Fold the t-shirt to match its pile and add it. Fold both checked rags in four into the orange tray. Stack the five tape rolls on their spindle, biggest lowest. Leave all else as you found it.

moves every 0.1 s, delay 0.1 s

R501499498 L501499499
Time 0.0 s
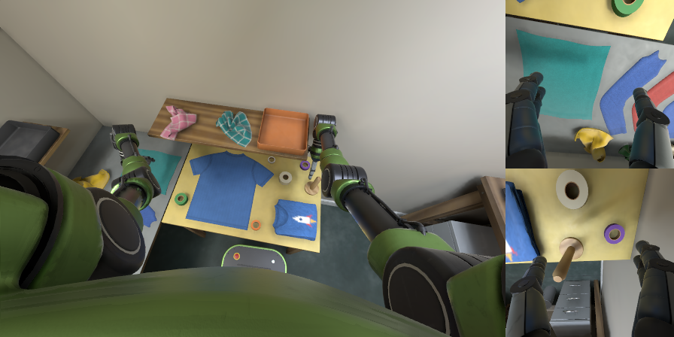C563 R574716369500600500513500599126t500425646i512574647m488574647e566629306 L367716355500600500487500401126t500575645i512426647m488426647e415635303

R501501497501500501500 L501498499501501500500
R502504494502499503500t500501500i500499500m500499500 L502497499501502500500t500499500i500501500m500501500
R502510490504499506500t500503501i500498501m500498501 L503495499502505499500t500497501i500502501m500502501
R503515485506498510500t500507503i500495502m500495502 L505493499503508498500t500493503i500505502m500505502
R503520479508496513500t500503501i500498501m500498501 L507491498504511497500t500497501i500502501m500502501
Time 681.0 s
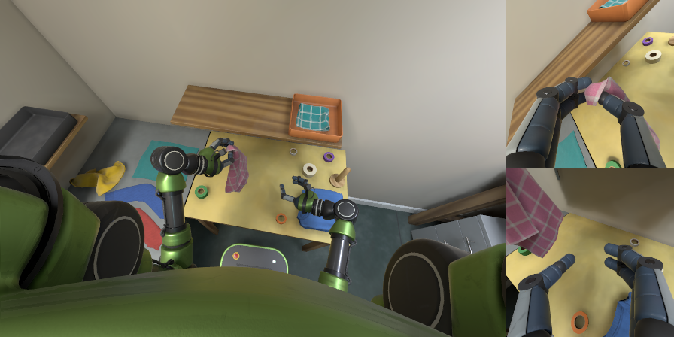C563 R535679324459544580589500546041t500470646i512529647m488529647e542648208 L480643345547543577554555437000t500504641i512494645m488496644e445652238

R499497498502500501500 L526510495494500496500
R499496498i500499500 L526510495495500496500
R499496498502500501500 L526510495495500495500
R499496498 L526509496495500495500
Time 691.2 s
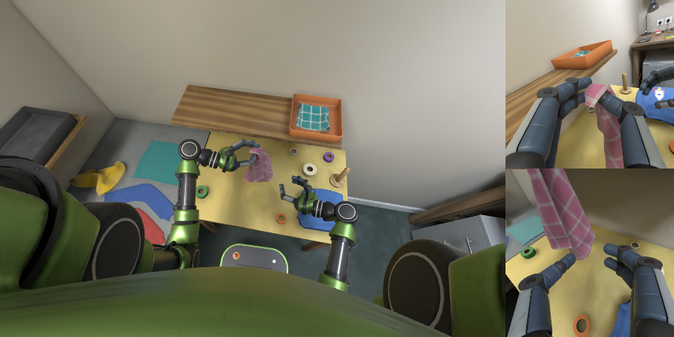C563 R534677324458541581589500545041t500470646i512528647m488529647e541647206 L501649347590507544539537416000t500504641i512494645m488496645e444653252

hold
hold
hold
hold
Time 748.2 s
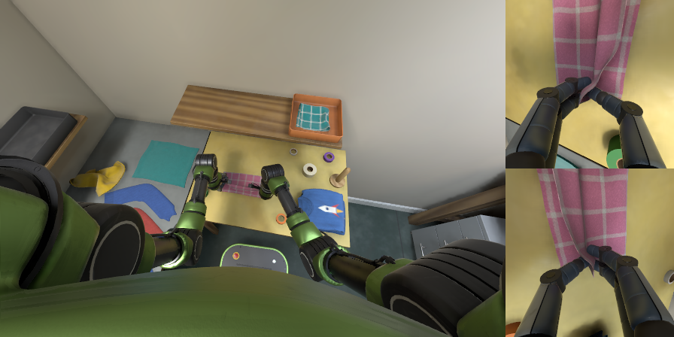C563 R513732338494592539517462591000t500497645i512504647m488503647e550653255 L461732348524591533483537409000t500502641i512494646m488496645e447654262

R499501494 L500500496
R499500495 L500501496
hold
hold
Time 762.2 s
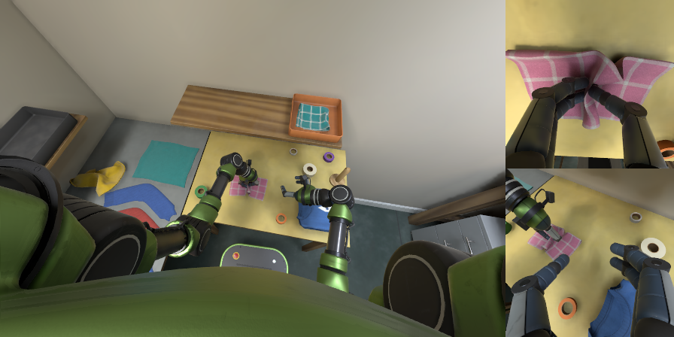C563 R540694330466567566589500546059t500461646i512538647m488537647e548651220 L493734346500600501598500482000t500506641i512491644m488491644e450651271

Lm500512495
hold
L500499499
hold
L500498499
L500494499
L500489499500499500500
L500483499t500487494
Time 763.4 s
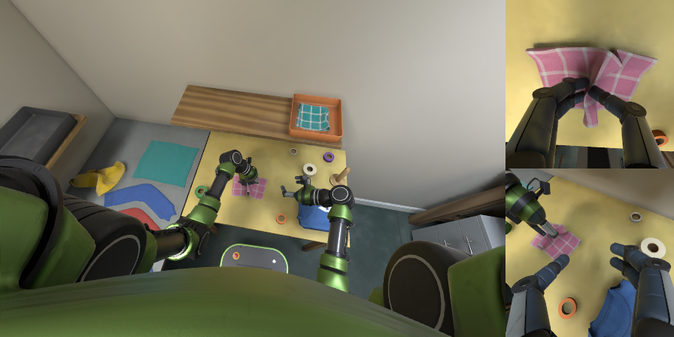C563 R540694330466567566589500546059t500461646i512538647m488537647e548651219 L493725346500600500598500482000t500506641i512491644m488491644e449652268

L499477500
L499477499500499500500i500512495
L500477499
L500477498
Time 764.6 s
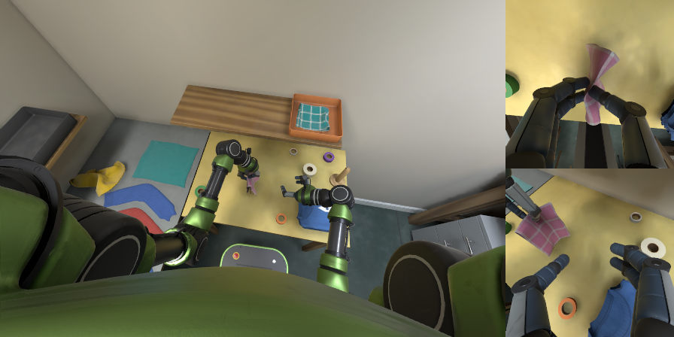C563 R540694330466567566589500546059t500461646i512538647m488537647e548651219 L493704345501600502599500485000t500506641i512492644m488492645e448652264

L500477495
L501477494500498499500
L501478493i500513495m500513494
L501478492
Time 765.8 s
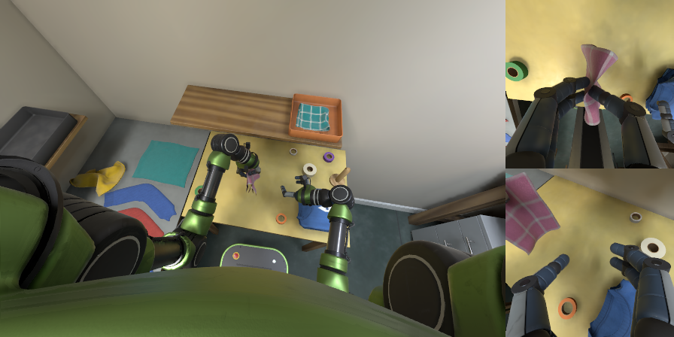C563 R540694330466567566589500546059t500461646i512538647m488537647e548651219 L494688340503600503599498488000t500506641i512492645m488492645e447653261

hold
hold
hold
hold
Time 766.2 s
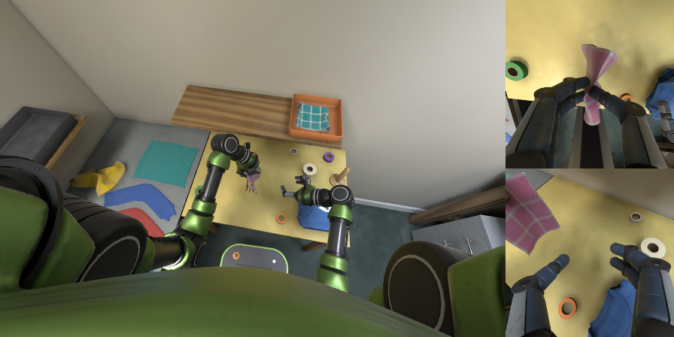C563 R540694330466567566589500546059t500461646i512538647m488537647e548651219 L494688340503600503599498488000t500506641i512492645m488492645e447653261

hold
hold
hold
hold
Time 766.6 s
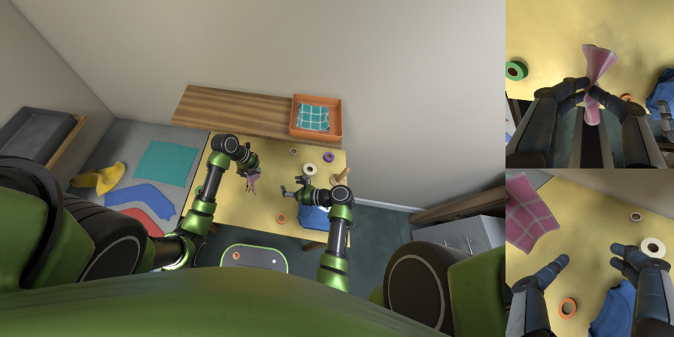C563 R540694330466567566589500546059t500461646i512538647m488537647e548651219 L494688340503600503599498488000t500506641i512492645m488492645e447653261

hold
hold
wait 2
L500495499
L501491498501499500500
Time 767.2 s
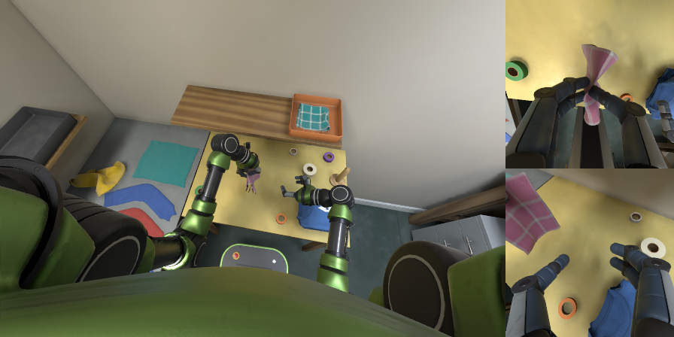C563 R540694330466567566589500546059t500461646i512538647m488537647e548651219 L494687340503600503599498488000t500506641i512492645m488492645e447653262

L501484497502499499500
L502478496503499498500
L502471496503499498500
L503466496504499497500
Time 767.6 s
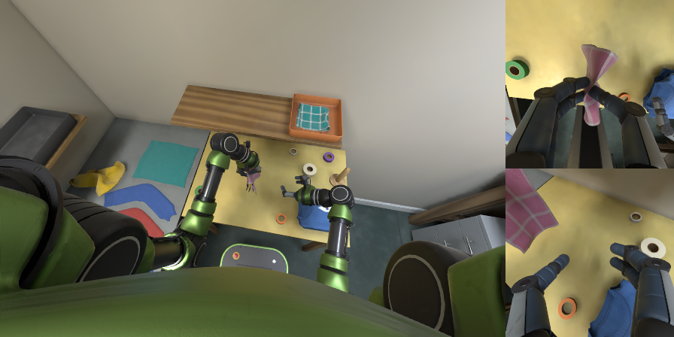C563 R540694330466567566589500546059t500461646i512538647m488537647e548651219 L494682340504600505599497489000t500506641i512492645m488492645e447653261

L504462496505498497500
L504461496505498497500
L504461496505498497500
L505461497505498496500
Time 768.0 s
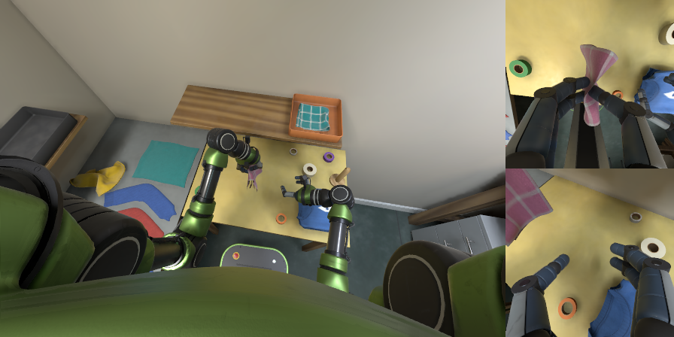C563 R540694330466567566589500546059t500461646i512538647m488537647e548651219 L496671339507599510599494491000t500506641i512492645m488492645e448653261

L505461497505498496500
L506461498505499496500
L506461499505499496500
L506461500505499496500
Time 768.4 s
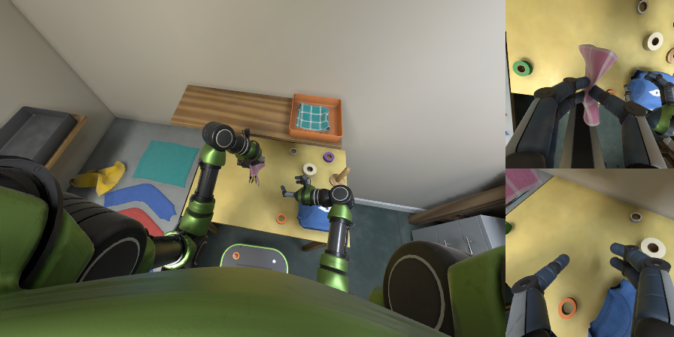C563 R540694330466567566589500546059t500461646i512538647m488537647e548651220 L498658338511598516599490492000t500506641i512492645m488492645e449652264

L507461500504498496500
L507461500504498496500
L508461501504499496500
L508462503504499497500
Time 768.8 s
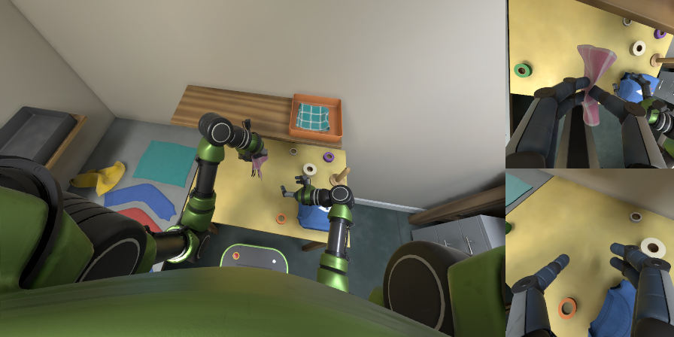C563 R540694330466567566589500546059t500461646i512538647m488537647e548651220 L500646339515597521599486493000t500506641i512492645m488492645e451652269

L509462505503500497500
L509463507502500498500
L510463509502500498500
L510464511
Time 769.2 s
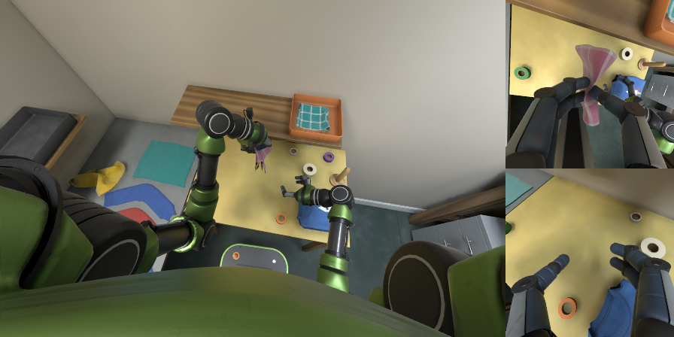C563 R540694330466567566589500546059t500461646i512538647m488537647e548651220 L503634341518595524598484493000t500506641i512492645m488492645e455649279

L511465514502500498500
L512468517502501498500
L513473522
L513479526501501500500
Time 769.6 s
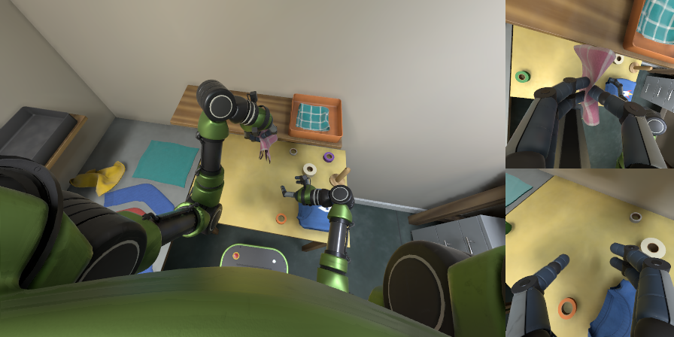C563 R540694330466567566589500546059t500461646i512538647m488537647e548651219 L507622347520594526598482492000t500506641i512492645m488492645e460644289

L513485531499501502500
L512489534
L512492536498501503500
L511494536498501503500
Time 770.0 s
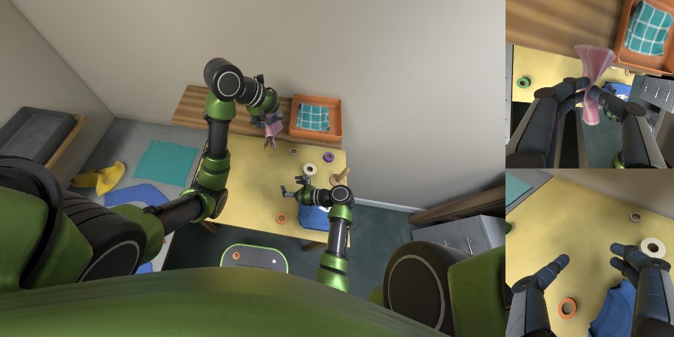C563 R540694330466567566589500546059t500461646i512538647m488537647e548651219 L512618358518595525598484492000t500506641i512492645m488492645e465638300

L510495536498501503500
L509496536498501502500
L509497537498501503500
L509498537498501503500
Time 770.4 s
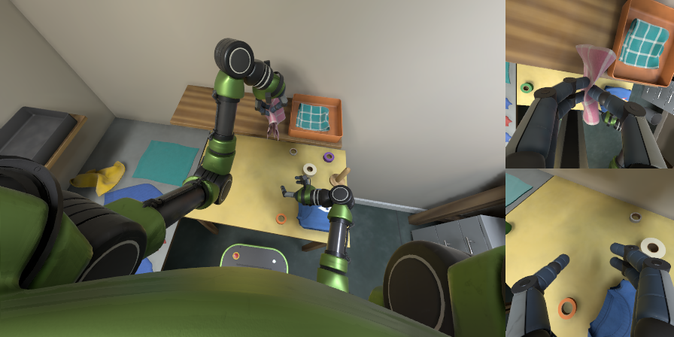C563 R541696331465567566588500547059t500461646i512538647m488537647e550653220 L515618368515596522599486492000t500506641i512492645m488492645e469633308

L509501537498501504500
L509503537498501504500
L508506536498501505500
L508508535497501505500
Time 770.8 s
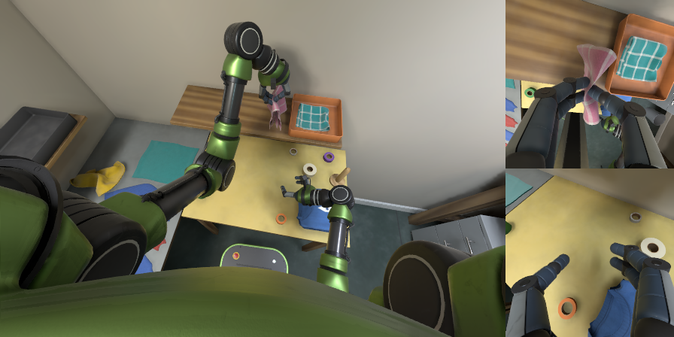C563 R542696331465567566588500547059t500461646i512538647m488537647e550653220 L518619381511598519599491491000t500506641i512492645m488492645e472625315

L508511528497502506500
L509514521497502506500
L508514512498501506500
L506511505
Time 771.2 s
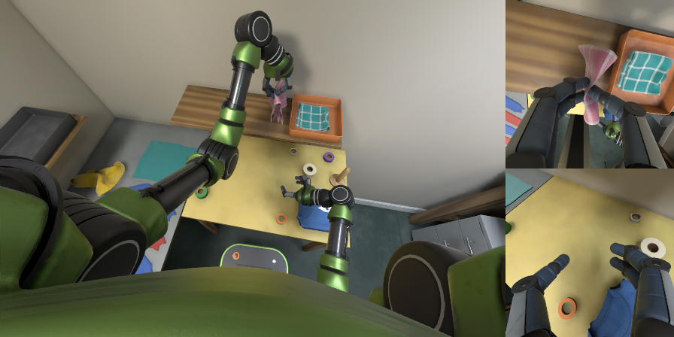C563 R541696331465567566588500547059t500461646i512538647m488537647e550653220 L521623390505599515599497490000t500506641i512492645m488492645e475619319

L504507500499500503500
hold
hold
hold
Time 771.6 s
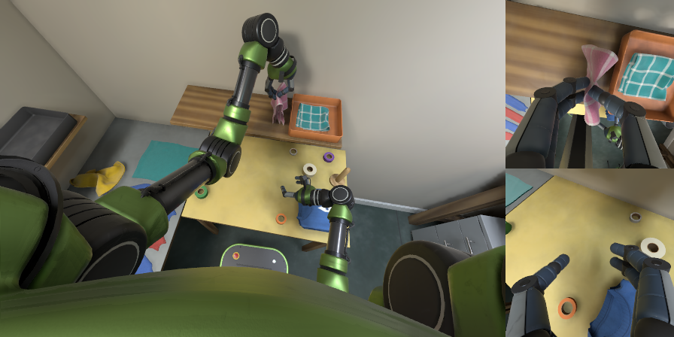C563 R541696330465567566588500547059t500461646i512538647m488537647e550653220 L522626391501599513599500490000t500506641i512492645m488492645e476619319

hold
hold
L499499499
L498499499
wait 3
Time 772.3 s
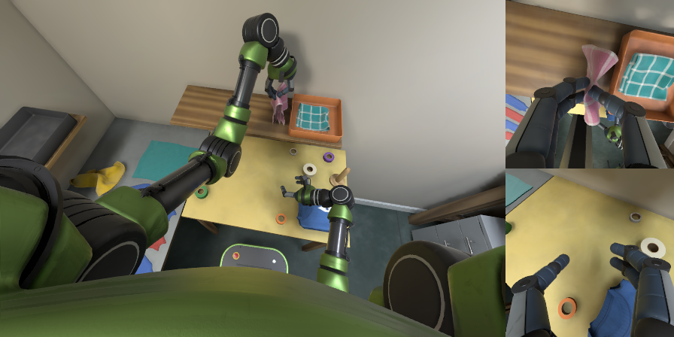C563 R541696331465567566588500547059t500461646i512538647m488537647e550653220 L522626391501599513599500490000t500506641i512492645m488492645e476619319

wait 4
L501500498
L503500498
L506500498
L509500498
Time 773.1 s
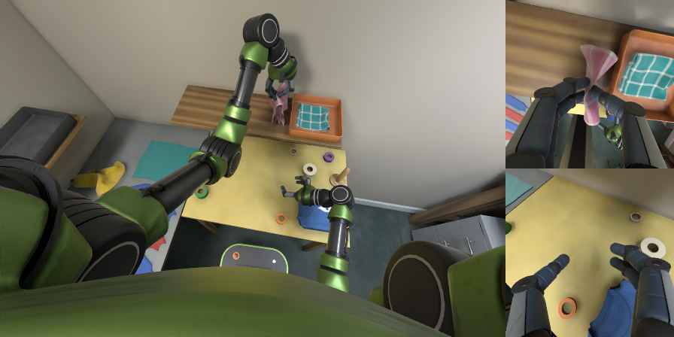C563 R541696331465567566588500547059t500461646i512538647m488537647e550653220 L523626391501599513599500490000t500506641i512492645m488492645e476619319

L513501497500501501500
L515501497
L517502496500501502500
L517502496
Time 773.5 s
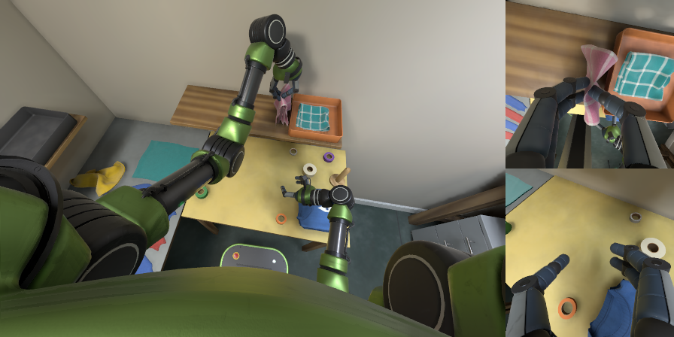C563 R541696331465567566588500547059t500461646i512538647m488537647e550653220 L528626390500599513599501489000t500506641i512492645m488492645e479617319

L517502496
L517502497500501501500
L518502497500501501500
L517502497
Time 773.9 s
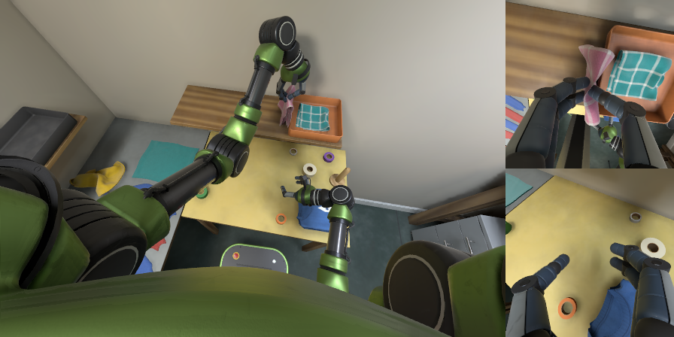C563 R541696331465567566588500547059t500461646i512538647m488537647e550653220 L534627389499599513599503488000t500506641i512492645m488492645e482616319

L517502497500500502500
L517502496
L517502496500500502500
L518502496500500502500
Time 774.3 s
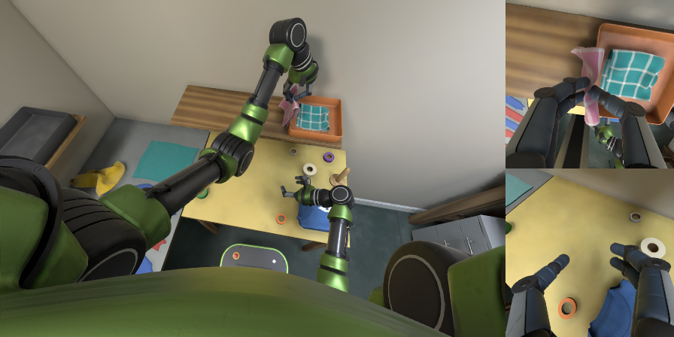C563 R541696330465567566588500547059t500461646i512538647m488537647e550653220 L539628389497599512599505488000t500506641i512492645m488492645e485614318

L518502497500500502500
L517502497500500502500
L517503497500500502500
L517503497500500502500
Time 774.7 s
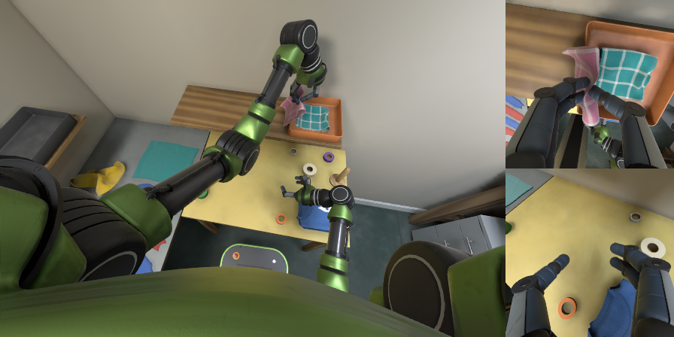C563 R541696331465567566588500547059t500461646i512538647m488537647e550653220 L545630388494599512599507488000t500506641i512492645m488492645e489611318

L517504497500500502500
L516505497500501503500
L516506496501501503500
L515506497501501503500
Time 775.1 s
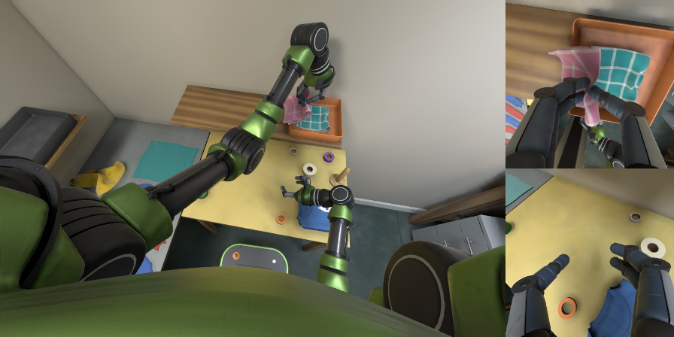C563 R541696331465567566588500547059t500461646i512538647m488537647e550653220 L551631388491599512599511487000t500506641i512492645m488492645e493608318

L515507497501501503500
L515508496501501503500
L515509496501501504500
L515508496
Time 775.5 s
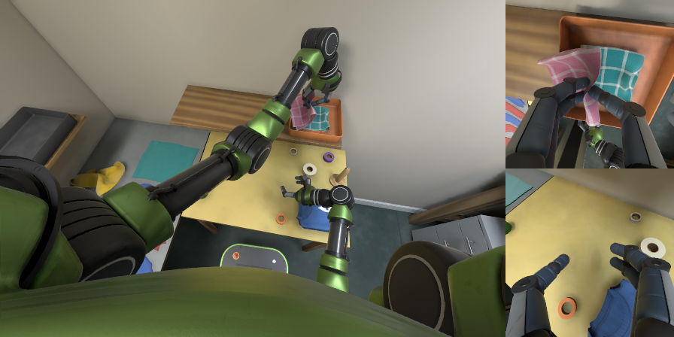C563 R541696331465567566588500547059t500461646i512538647m488537647e550653220 L556634387487598513598515486000t500506641i512492645m488492645e496606317

L515508497501500504500
L514509497501500503500
L514509497501500503500
L514509497501501503500
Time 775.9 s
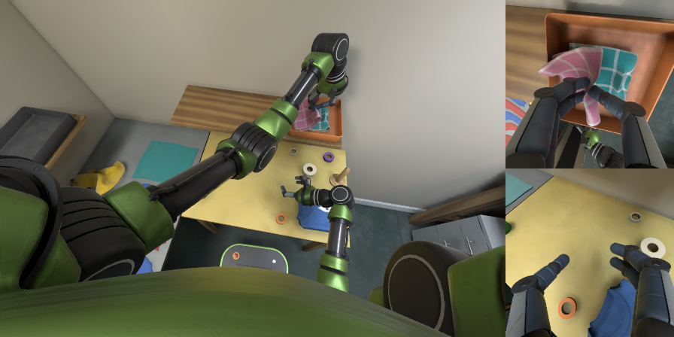C563 R541696331465567566588500547059t500461646i512538647m488537647e550653220 L562638386483598514597519486000t500506641i512492645m488492645e500602317

L514509497501501503500
L514509497501501503500
L514510497501500503500
L514510496500501503500
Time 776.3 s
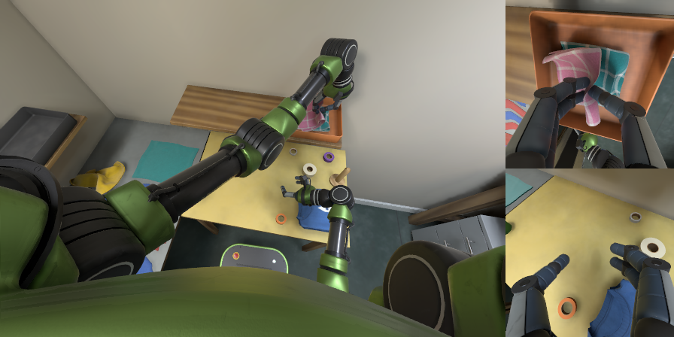C563 R541696331465567566588500547059t500461646i512538647m488537647e550653220 L566641386480597514596522486000t500506641i512492645m488492645e504597316

L512509497
L509508497501501502500
L506506497
L504504498501500501500
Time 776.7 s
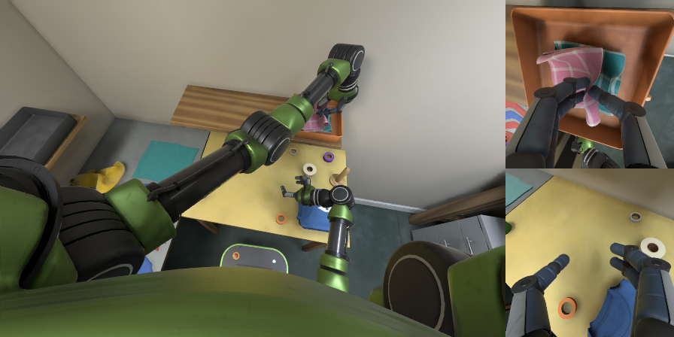C563 R541696331465567566588500547059t500461646i512538647m488537647e550653220 L570644385477596515596525485000t500506641i512492645m488492645e506592316

L502502498
hold
hold
hold
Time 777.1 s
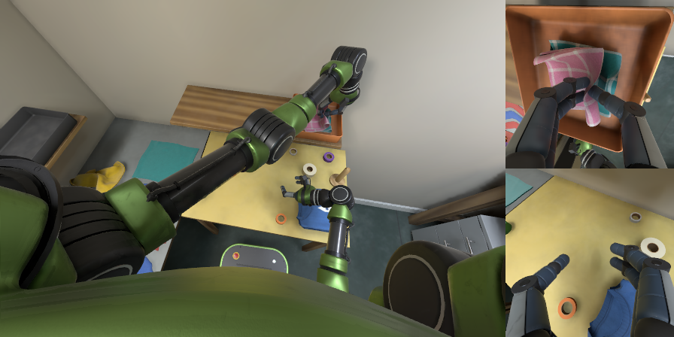C563 R541696331465567566588500547059t500461646i512538647m488537647e550653220 L571644385476596515596526485000t500506641i512492645m488492645e507591316

hold
hold
hold
L497499498
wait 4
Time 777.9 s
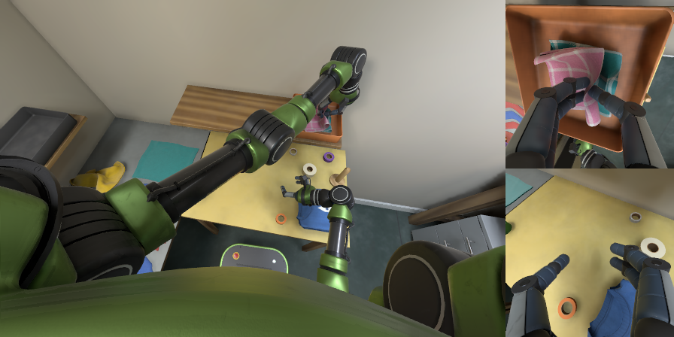C563 R541696331465567566588500547059t500461646i512538647m488537647e550653220 L570644385477596515596526485000t500506641i512492645m488492645e507592316

L498500499
L498502499499501499500
L498504499499501498500
L499505499499501496500t500487494i500512495m500512495
L499505498499500495500t500490496i500510496m500510496
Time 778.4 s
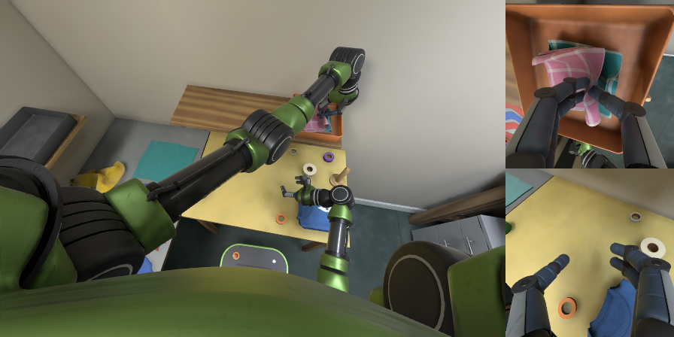C563 R541696331465567566588500547059t500461646i512538647m488537647e550653220 L570646385478597514596524484000t500506641i512492645m488492645e506592317

L500503498499500493500t500491496i500508496m500509496
Lt500492497i500507497m500508497
Lt500494498i500506498m500507497
Lt500495499i500505498m500506498
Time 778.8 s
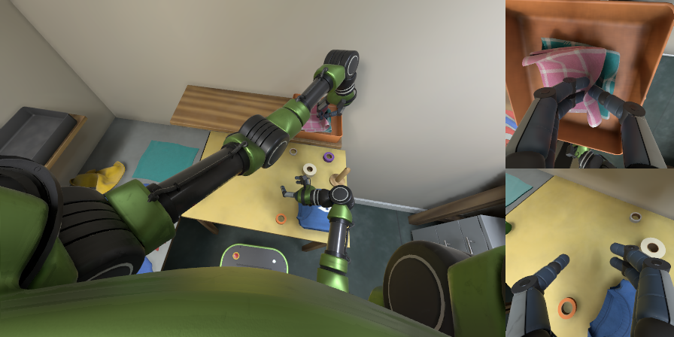C563 R541696331465567566588500547059t500461646i512538647m488537647e550653220 L571647385484598513597518484000t500506642i512491645m488491645e505596316

Lt500496499m500505498
Lt500497499i500504498
Lt500498500i500503499m500504499
L499499498499500498500t500499500m500503499
L500498498499500496500t500503501i500499500m500499500
L502498498499500494500t500510502i500493501m500493501
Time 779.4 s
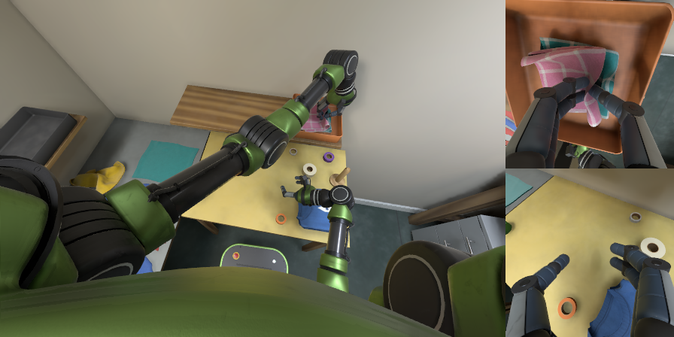C563 R541696331465567566588500547059t500461646i512538647m488537647e550653220 L571647385486598513597516484000t500508644i512491645m488491646e504597316

L503497498499500492500t500512502i500491501m500491501
L503496498498500491500t500511502i500491501m500491501
L503495499498500490500t500507500i500494500m500493500
L503493499498500490500t500507500i500494500m500493500
